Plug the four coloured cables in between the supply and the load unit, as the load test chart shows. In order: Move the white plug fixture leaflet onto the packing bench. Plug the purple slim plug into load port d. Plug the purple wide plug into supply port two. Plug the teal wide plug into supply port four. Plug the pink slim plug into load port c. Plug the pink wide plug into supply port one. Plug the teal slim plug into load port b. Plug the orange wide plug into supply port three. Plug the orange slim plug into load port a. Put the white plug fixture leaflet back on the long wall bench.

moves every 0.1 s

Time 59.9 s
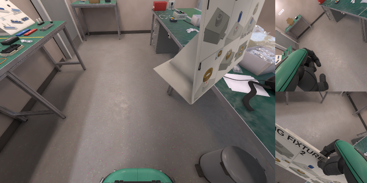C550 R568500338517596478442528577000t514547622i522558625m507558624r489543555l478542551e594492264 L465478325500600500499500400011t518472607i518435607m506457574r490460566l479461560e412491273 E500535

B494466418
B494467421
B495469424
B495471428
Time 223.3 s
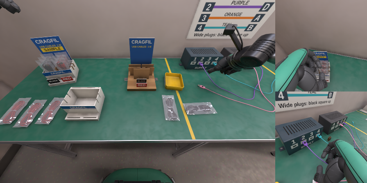C550 R587572343475589538584500555011t517528606i518565608m506543574r490540566l478539560e623529238 L414515336534590527562500422005t517468607i518439608m506456574r490460566l478461559e374526248 E500535

R504524482501482501500
R503523478501484501500
R502520477501486501500
R502514480501490501500
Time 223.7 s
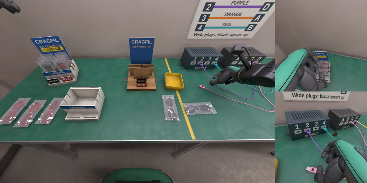C550 R588582335466588532568500573011t517528606i518565608m506543574r490540566l478539560e625531224 L414515336534590527562500422005t517468607i518439608m506456574r490460566l478461559e374526248 E500535

R502509485500494500500
R500505491
R500502497
hold
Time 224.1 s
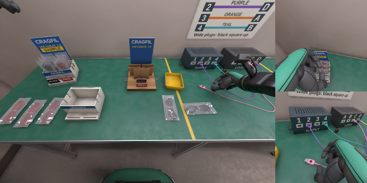C550 R589585330464589530564500577011t517528606i518565608m506543574r490540566l478539560e625531219 L414515336534590527562500422005t517468607i518439608m506456574r490460566l478461559e374526248 E500535

hold
R499505502500499501500
R499511505
R499517508500498500500
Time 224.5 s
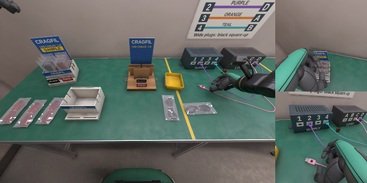C550 R588588332463588530563500578011t517528606i518565608m506543574r490540566l478539560e625531221 L414515336534590527562500422005t517468607i518439608m506456574r490460566l478461559e374526249 E500535

R498519509500498500500
R498518506
R499514502
R501510500
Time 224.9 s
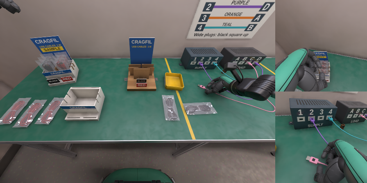C550 R588595334463588529562500579011t517528606i518565608m506543574r490540566l478539560e625532225 L414515336534590527562500422005t517468607i518439608m506456574r490460566l478461559e374526248 E500535

R500506500
R500503500
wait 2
Rt500505500i500495500
hold
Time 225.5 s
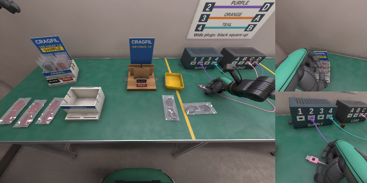C550 R588595334463588529562500579010t517529606i518565608m506543574r490540566l478539560e625532225 L414515336534590527562500422005t517468607i518439608m506456574r490460566l478461559e375526249 E500535

hold
Ri501495500
hold
Rt500502500i501495500
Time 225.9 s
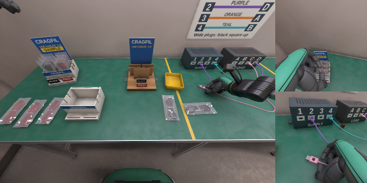C550 R588596334463588529562500579003t518533606i519559608m506543574r490540566l478539560e625532225 L414515336534590527562500422005t517468607i518439608m506456574r490460566l478461559e375526249 E500535

Rt500502500i500495500
Rt500503500
Rt499503500i500496500
Rt499503500i500496500
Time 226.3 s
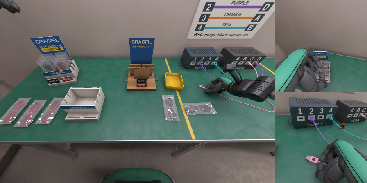C550 R588596334463588529562500579000t518536606i519554608m506543574r490540566l478539560e625532225 L414515336534590527562500422005t517468607i518439608m506456574r490460566l478461559e375526249 E500535

Rt499503500
Rt500503500
Rt500504500i501496499
Rt500504500
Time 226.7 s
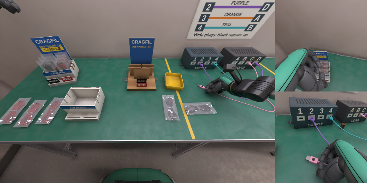C550 R588595334463588529562500579000t518538607i519552608m506543574r490540566l478539560e625532225 L414515336534590527562500422005t517468607i518439608m506456574r490460566l478461559e375526249 E500535

Rt500504500i501495499
Rt500504498i500496498
Rt501511493i502489492m500500497r500500497l501500498
Rt502518488i504483487
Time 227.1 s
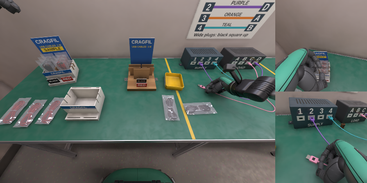C550 R588595334463588529562500579000t518539606i519551608m506543573r490540565l479539559e625532225 L414515336534590527562500422005t517468607i518439608m506456574r490460566l478461559e375526249 E500535

R500500500t502520487i504482486m500500497r500500497l501500497
R500497500m500500497r500500497l501500497
R500491500m500500497r500500497
R500482500t502518488i504484487m500500497r500500497l500500498
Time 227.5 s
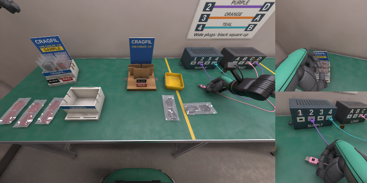C550 R588593334463588529562500579000t518539607i519551608m506544569r490540561l479539555e625532225 L414515336534590527562500422005t517468607i518439608m506456574r490460566l478461559e374526248 E500535

R500478500t502514492i503487491m500500497r500500497l500500498
R500480500t501510495i502491494m500500497l500500498
R500486500m500500497r500501497l500501498
R500493500t501510494m500500497l500501498
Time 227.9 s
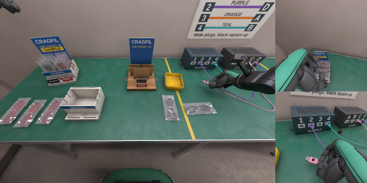C550 R588586334463588529562500578000t518539607i519551608m506544565r491540558l479540553e625531223 L414515336534590527562500422005t517468607i518439608m506456574r490460566l478461559e374526248 E500535

hold
Rm500501498r499501499l500501498
hold
Rm500501499r499501499l500501499
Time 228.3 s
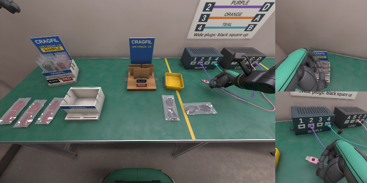C550 R588586334463588529562500578000t518539607i519551608m506545563r490541557l478541551e625531223 L414515336534590527562500422005t517468607i518439608m506456574r490460566l478461559e374526248 E500535

Rr500502499
hold
hold
R499496503500502500500
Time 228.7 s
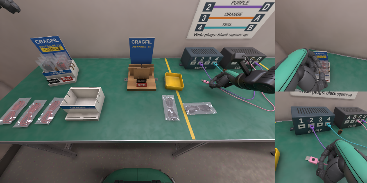C550 R588586334463588529562500578000t518539607i519551608m506545563r490543556l478542551e625531223 L414515336534590527562500422005t517468607i518439608m506456574r490460566l478461559e374526248 E500535

R499491507500504500500
R499485511500508499500
R498480514499511499500
R497477517499514499500t501511494i502490493
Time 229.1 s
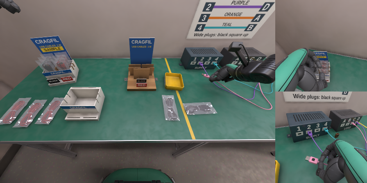C550 R587579339467589533572500570000t518539607i519551608m506545563r490543556l478542551e625531228 L414515336534590527562500422005t517468607i518439608m506456574r490460566l478461559e374526248 E500535

R496478519499517499500t501510494e494493533
R496485521499518499500t501511494e491493536
R496493522499518498500t501513492i502488491
R496507522499517498500t501510494i502491493
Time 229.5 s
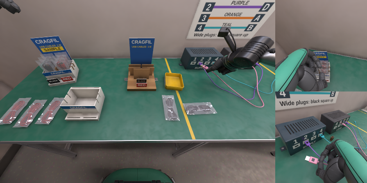C550 R586574348478590539587500549000t518539607i520551608m506545563r490543556l478542551e621529243 L414515336534590527562500422005t517468607i518439608m506456574r490460566l478461559e374526249 E500535

R496514523499517499500t501511494i502490493
R497519522499515499500t501510494
R497519521499511499500t501512493i502489492
R498515518500507499500t501511494i502490493
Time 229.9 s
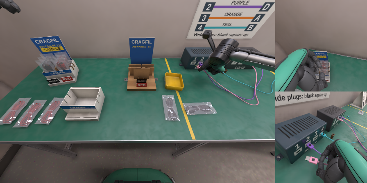C550 R585581357486590540594500533000t518539607i519551608m506545563r490543556l478542551e614530257 L414515336534590527562500422005t517468607i518439608m506456574r490460566l478461559e375526248 E500535

R499509516500504499500t501512493i502489492
R500504512500502500500t501511493
R500501508t501510494i502490493
R500500503
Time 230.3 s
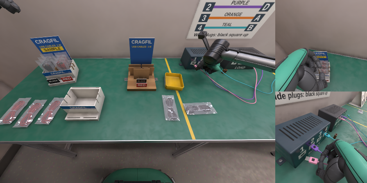C550 R585584363487590541596500529000t518539607i519551608m506545563r490543556l478542551e611531262 L414515336534590527562500422005t517468607i518439608m506456574r490460566l478461559e374526248 E500535

hold
Rt501510494
hold
hold
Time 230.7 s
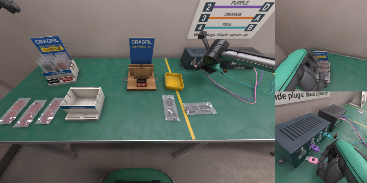C550 R585584362487590541596500529000t518539607i519551608m506545563r490543556l478542551e611531262 L414515336534590527562500422005t517468607i518439608m506456574r490460566l478461559e374526248 E500535

hold
R501499504501501500500
R501499508
R500500508
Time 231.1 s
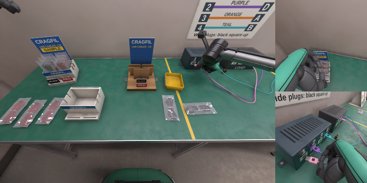C550 R585584365488590542596500529000t518539607i519551608m506545563r490543556l478542551e610532263 L414515336534590527562500422005t517468607i518439608m506456574r490460566l478461559e374526248 E500535

R500500506500501500500e496497505
R499499505501502500500
R499499504501503500500
R497500502500507500500
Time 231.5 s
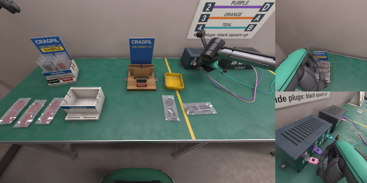C550 R585584367489590543597500525000t518539607i519551608m506545563r490543556l478542551e608531266 L414515336534590527562500422005t517468607i518439608m506456574r490460566l478461559e374526248 E500535

R496500501500510500500
R495499500500511500500t501511494
R495499501500511500500t502513492i503488491
R495499501500511500500t502515491i503486490
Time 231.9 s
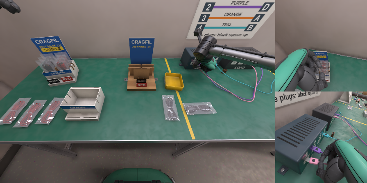C550 R584584367496590544600500509000t518539607i519551608m506545563r490543556l478542551e604531270 L414515336534590527562500422005t517468607i518439608m506456574r490460566l478461559e374526249 E500535

R494500502500511499500t502516489i504485488
R494500503500511499500t502518488i504483487
R494499503500510500500t503520486i505482485
R496499503500507500500
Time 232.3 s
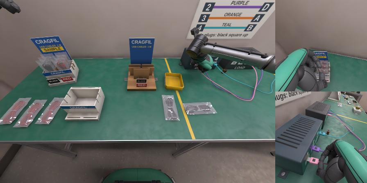C550 R582584367502590544600500495000t518540607i519551608m506545563r490543556l478542551e599532275 L414515336534590527562500422005t517468607i518439608m506456574r490460566l478461559e375526249 E500535

R498500502i504482486
hold
hold
hold
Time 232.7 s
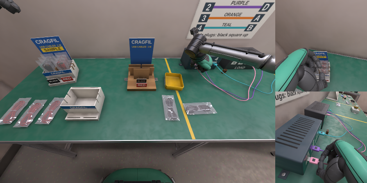C550 R582584367503590544600500493000t518540607i519551608m506545563r490543556l478542551e598532275 L414515336534590527562500422005t517468607i518439608m506456574r490460566l478461559e374526249 E500535

R499500504501501500500
R499500505502502500500
R499501506502502500500
R499501508502502500500e494498505
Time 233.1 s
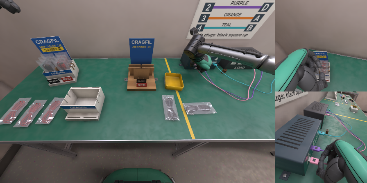C550 R582584368505589545600500491000t518540607i519551608m506545563r490543556l478542551e597533276 L414515336534590527562500422005t517468607i518439608m506456574r490460566l478461559e374526249 E500535

R499500509502502500500
R499499510
hold
hold
